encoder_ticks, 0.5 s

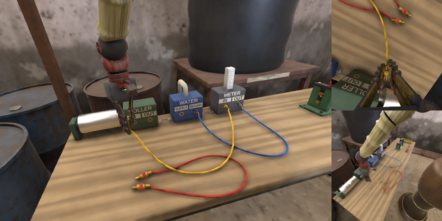R joints -23 48 29 65 0 38 -3, 665 272 932, 0 0 -100, -44 90 0, 11. Torso joints 419. Base. Camera 133 233 1260, 87 -17 -47, -22 -97 -7
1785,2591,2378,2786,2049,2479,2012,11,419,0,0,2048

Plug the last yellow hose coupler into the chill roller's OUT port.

1848,2600,2385,2786,2054,2468,2163,0,419,0,0,2048
